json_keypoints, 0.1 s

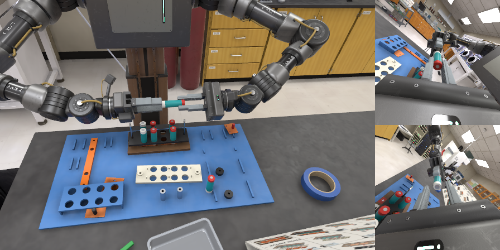R 444 30 213, 0 100 0, 50 0 87, 41. L 444 103 213, -1 -100 -1, -86 1 50, 20. Base. Camera 1005 12 662, -71 14 -69, 15 99 5
{"right": {"points": [443.3, -89.9, 212.6, 428.6, 30.3, 186.6, 459.1, 30.0, 239.2]}, "left": {"points": [445.1, 223.2, 213.8, 426.4, 103.3, 222.9, 460.9, 103.1, 202.9]}, "base": [0.0, 0.0, 0.000]}

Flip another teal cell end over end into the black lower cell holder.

{"right": {"points": [443.5, -71.4, 212.4, 429.1, 48.8, 186.4, 459.6, 48.5, 239.1]}, "left": {"points": [445.0, 223.5, 213.8, 434.6, 103.6, 218.3, 452.6, 103.4, 207.9]}, "base": [-0.1, 0.0, 0.000]}
